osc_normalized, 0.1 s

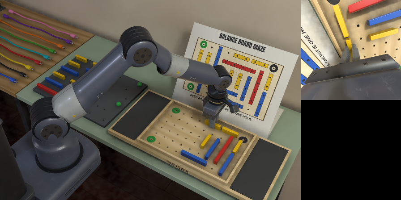R 506 -365 57, -1 0 -100, -100 0 1, 11. Base. Camera -458 -754 1130, 60 42 -68, 56 -83 -2

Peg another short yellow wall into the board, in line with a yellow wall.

[0.005, -0.002, 0.001, 0.000, 0.000, 0.000, 0.53, 0.000, 0.000, 0.000]
